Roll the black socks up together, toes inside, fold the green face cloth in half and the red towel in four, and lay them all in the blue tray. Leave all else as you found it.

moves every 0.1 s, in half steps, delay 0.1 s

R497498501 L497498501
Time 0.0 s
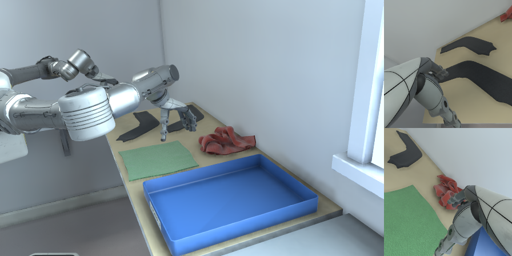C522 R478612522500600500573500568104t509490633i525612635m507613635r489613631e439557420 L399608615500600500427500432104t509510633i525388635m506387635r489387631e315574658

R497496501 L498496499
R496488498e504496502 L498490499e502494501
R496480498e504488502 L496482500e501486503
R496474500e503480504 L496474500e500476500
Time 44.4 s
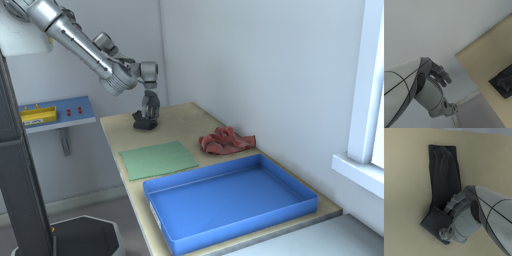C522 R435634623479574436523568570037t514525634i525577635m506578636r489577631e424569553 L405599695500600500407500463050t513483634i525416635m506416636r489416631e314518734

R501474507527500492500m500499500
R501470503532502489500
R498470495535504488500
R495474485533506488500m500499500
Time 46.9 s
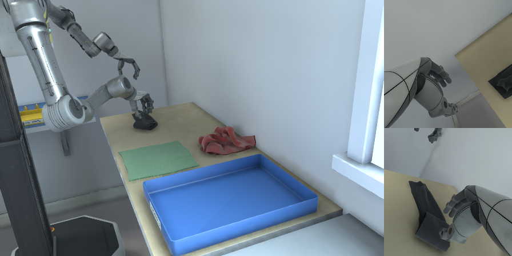C522 R432626616510597522541476588036t514525634i525577635m506577636r489577631e392582499 L405599695500600500407500463050t513483634i525416635m506416636r489416631e314518734

R497544481500492500500
R497542490500496500500
R497536497
R497524497
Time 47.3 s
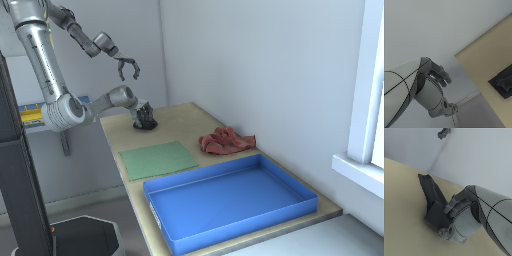C522 R432635613509597523535476591036t514525634i525577635m506577636r489577631e393581496 L405599694500600500407500463050t513483634i525416635m506416636r489416631e314518734

R499514497
R499506497
hold
R499504497
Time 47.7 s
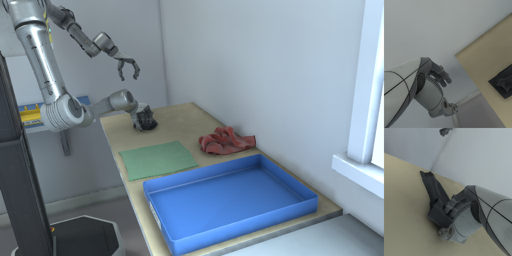C522 R432638613509597523534475591035t514525634i525577635m506577635r489577631e392581497 L405599695500600500407500463050t513483634i525416635m506416636r489416631e314518734

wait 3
Rt500501500i500499500m500498500
Rt501504500i500496500m500495500r500496500
Ri500495500m500495500
Rt501504500i500495500m500495500r500496500
Rt501504500i500495500m500494500r500496500
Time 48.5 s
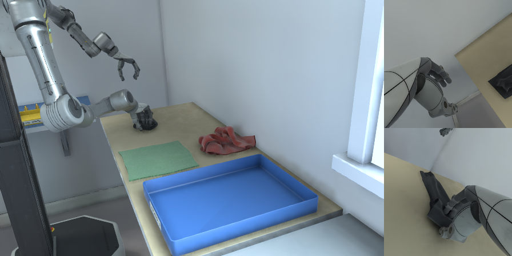C522 R432638613509597523534475591030t515528634i525574635m506574636r489574631e392581497 L405599695500600500407500463050t513483634i525416635m506416636r489416631e314518734

Ri500495500r500496500
Rt501503500i500494500m500494500r500496500
Rt501503500i500494499m500494499r500496500
Rt501504500i500493499m500494499r500496500
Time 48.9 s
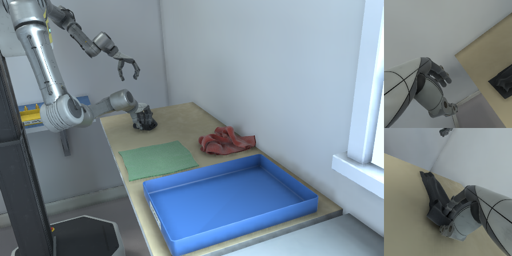C522 R432638613509597523534475591022t515532634i525570636m506570636r489569631e391581497 L405599695500600500407500463050t513483634i525416635m506416636r489416631e314518734

Ri500493499m500500499r500496500
Rt501504500m500501500r500496500
Rt501505500i499496500r500496500
Ri499499500r500496500
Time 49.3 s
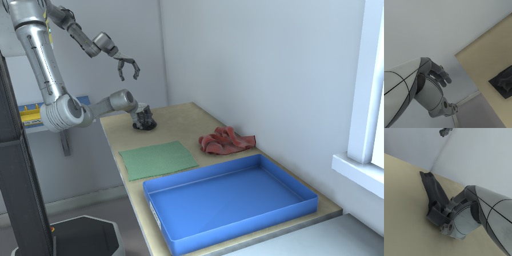C522 R432638613509597523534475591016t516534634i526566636m507568635r489564631e391581497 L405599695500600500407500463050t513483634i525416635m506416636r489416631e314518734

Rt501505500r500496500
Rt501506500r500495500
Rt501506500r500495500
Rt501507499r500495500
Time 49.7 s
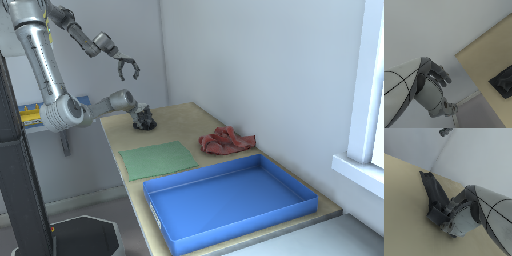C522 R431638613509597523534475591014t516538635i525567636m507569635r489560631e391581497 L405599695500600500407500463050t513483634i525416635m506416636r489416631e314518734

Rt501508499r500495500
Rt501508499r500494500
Rt501503499i500496499r500500499
Rt502513495i499489497m500496499r500505499
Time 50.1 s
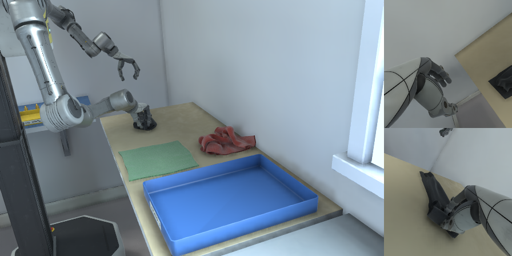C522 R431638613509597523534475591010t517542636i525567636m507569635r489555632e391581497 L405599695500600500407500463050t513483634i525416635m506416636r489416631e314518734

Rt503524490i498483495m500493498
Rt504531486i497480493m499491497
R500502500495496502500t503528487
R499498502492494503500t503527487
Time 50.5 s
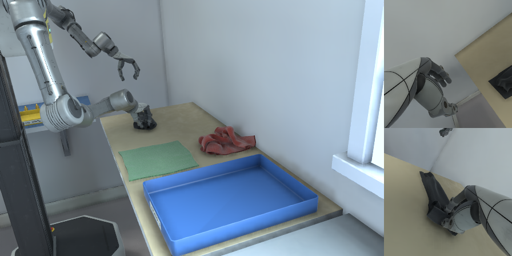C522 R432638613509597523534475591005t518546634i526565636m507567635r489559631e391581497 L405599695500600500407500463050t513483634i525416635m506416636r489416631e314518734

R500490506485490505500t503527487m500492497
R501482513478484506500t503527487
R501478518475480507500t503527487
R502474520473478508500t503527487
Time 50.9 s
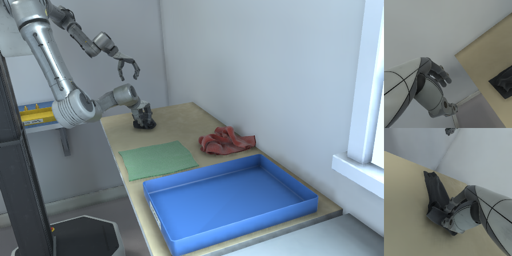C522 R432636614505599514528485595004t518546634i526565636m506567635r489560631e403578499 L405599695500600500407500463050t513483634i525416635m506416636r489416631e314518734

R501476524469478507500t503527487
R500478526470478505500t503527487
R498482525470476505500t503527487
R500484526468476504500t503527487
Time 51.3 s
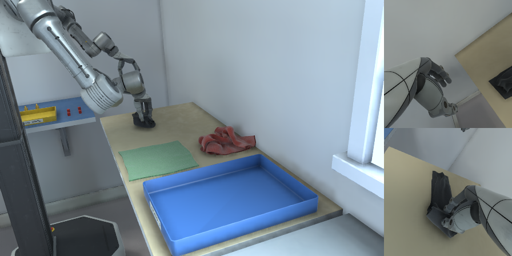C522 R432632619500600493512507599004t518546634i526565636m506567635r489560631e423570510 L405599695500600500407500463050t513483634i525416635m506416636r489416631e314518734

R500486526469478502500t503527487e566456587
R499490528470478501500t503527487
R499494530470478499500t503527487
R499498530471478497500t503527487
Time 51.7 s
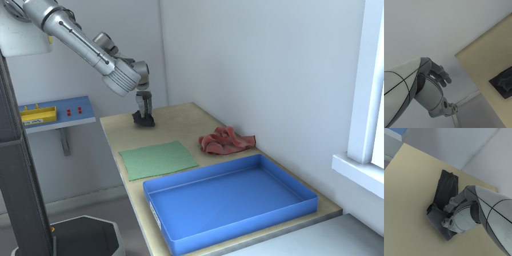C522 R432630624502596471496529596003t518546634i526565636m506567635r489560631e436561528 L405599695500600500407500463050t513483634i525416635m506416636r489416631e313518734

R497502529471478497500t503527487
R496504531472478495500t503527487
R498506532472478495500t503527487
R498508532473478493500t503527487
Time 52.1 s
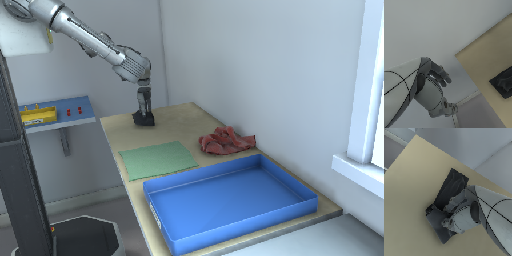C522 R432631630511587452481550585003t518546634i526565636m506566635r489560631e439555548 L405599695500600500407500463050t513483634i525416635m506416636r489416631e313518734

R495512533475480492500t503527487
R496512531478480491500t503527487
R498508521483484493500t503527488
R497504512489490495500t503527488
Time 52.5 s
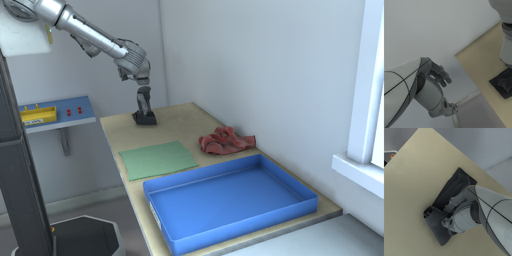C522 R432633636524575438473566570003t518546634i526565636m506566635r489560631e435551568 L405599695500600500407500463050t513483634i525416635m506416636r489416631e314518734

R498500504t503527487
R498500499t503527487
Rt503527487
Rt503527487
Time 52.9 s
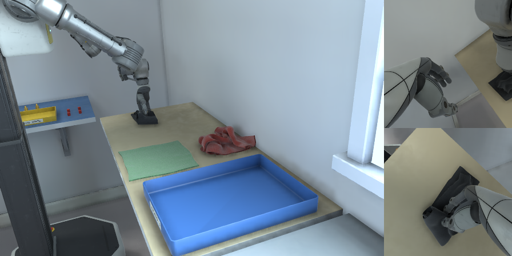C522 R432634638528571435471570565003t518546634i526565636m506566635r489560631e433551573 L405599695500600500407500463050t513483634i525416635m506416636r489416631e314518734

Rt503527487
Rt501517492i497488495m500497498r500504501
Rt498496498i498502498m500505500r500511501
Rt496479500i499512499m500511501r500512500
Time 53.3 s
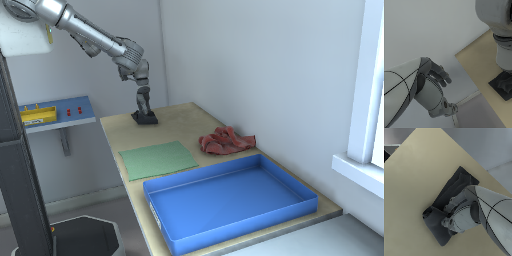C522 R432634638528571436471570565004t518546634i526565636m506567634r489562632e433551573 L405599695500600500407500463050t513483634i525416635m506416636r489416631e314518734

Rt496476501i499514500m500512501r500515499
Rt497479500i500512500
Rt499492500i500504500m500502500r500506500
Rt500499500
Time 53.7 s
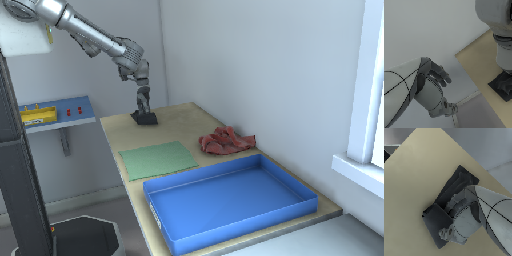C522 R432634638528571436471570565041t514522634i525579635m506579635r488578631e433551573 L405599695500600500407500463050t513483634i525416635m506416636r489416631e314518734

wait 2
Rt500501500
R498496499
R498494499502500501500
R497488501509500504500
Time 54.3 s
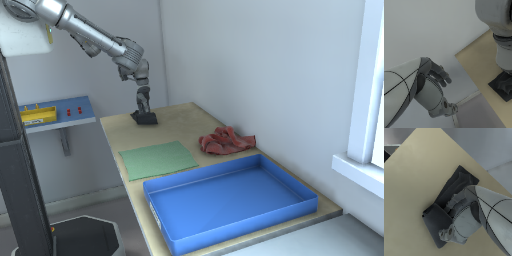C522 R432633639528571436471570565040t514523634i525579635m506578635r488579631e433551573 L405599695500600500407500463050t513483634i525416635m506416636r489416631e314518734

R497484503515500506500
R496478505522500509500
R495472507530500512500
R498470499533500515500
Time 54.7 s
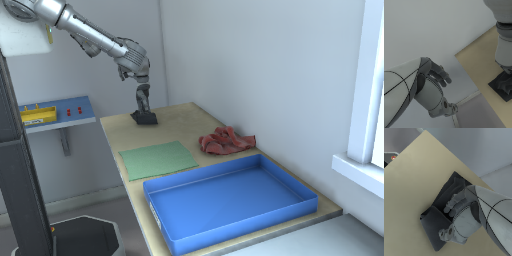C522 R431630640524581446467559574040t514523634i525579635m506578635r488579631e436551568 L405599695500600500407500463050t513483634i525416635m506416636r489416631e314518734

R502470490533502515500
R506472481533502514500
R508476475533502514500
R509480471533502515500
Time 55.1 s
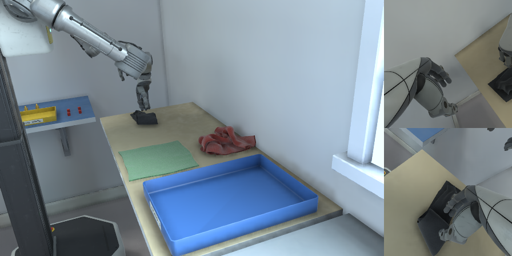C522 R432624639515594468463535586040t514523634i525579635m506578635r488579631e441553551 L405599695500600500407500463050t513483634i525416635m506416636r489416631e314518734

R509484471533504515500
R510492476533504514500
R506498479533502514500
R506502481533502514500
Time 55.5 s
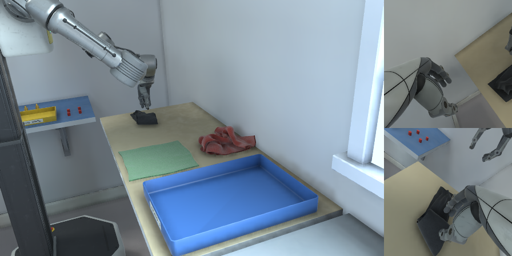C522 R433622636504600491462509592040t514523634i525579635m506578635r488579631e441556533 L405599695500600500407500463050t513483634i525416635m506416636r489416631e313518734

R505504483533502514500
R504506484531502513500
R504506484530502512500e492502460
R503504486522502509500
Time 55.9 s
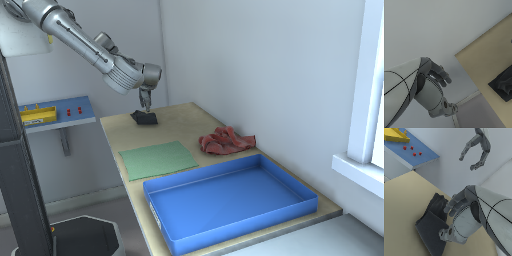C522 R434623634494599515464484592040t514523634i525579635m506578635r488579631e437559520 L405599695500600500407500463050t513483634i525416635m506416636r489416631e313518734

R501502492515502506500
hold
R499500497
hold
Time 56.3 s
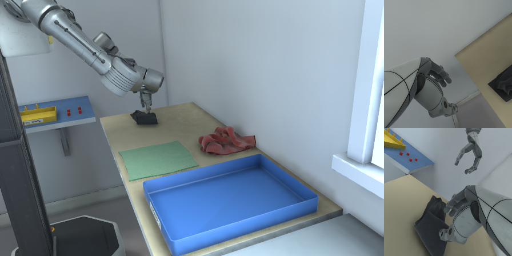C522 R435623633491597524466474590040t514523634i525579635m506578635r488579631e436559515 L405599695500600500407500463050t513483634i525416635m506416636r489416631e313518734

hold
R498498495500504500500
R499500493502510501500
R497502490502518501500
R496504490501524498500
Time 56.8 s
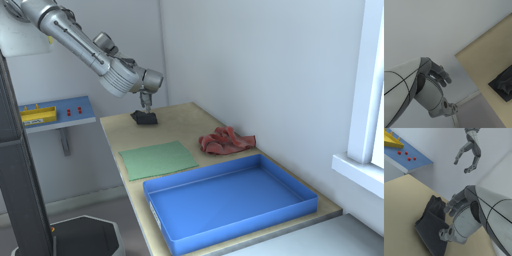C522 R435624632491597525469474591040t514523634i525579635m506578635r488579631e435560514 L405599695500600500407500463050t513483634i525416635m506416636r489416631e313518734

R494506489501530498500
R496506488500534500500
R497506486500534500500
R497508486501534498500
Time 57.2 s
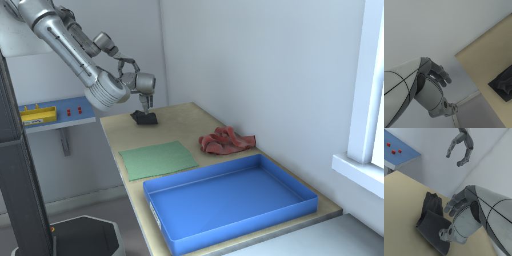C522 R434625630496597526489474596040t514523634i525579635m506578635r488579631e422570509 L405599695500600500407500463050t513483634i525416635m506416636r489416631e313518734

R496516488501530498500
R497524490501524498500
R499536493499516497500
R498542495499510497500
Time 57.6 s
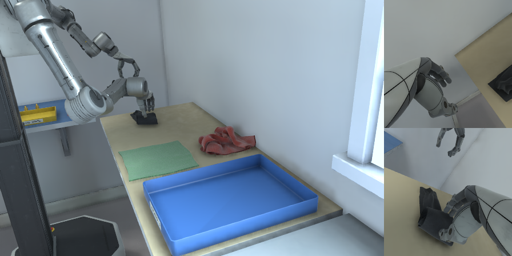C522 R434628628501596526509474596040t514523634i525579635m506578635r488579631e405580508 L405599695500600500407500463050t513483634i525416635m506416636r489416631e313518734

R500540496501504498500
R499532497
R499522497
R499512497
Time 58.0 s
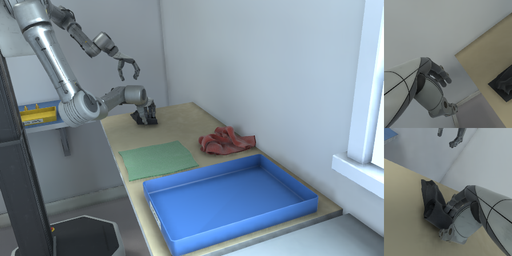C522 R434637628503596526513474596040t514523634i525579635m506578635r488579631e400582510 L405599695500600500407500463050t513483634i525416635m506416636r489416631e314518734

hold
Ri500499500
hold
hold
Rt500501500i500499500m500498500r500498500
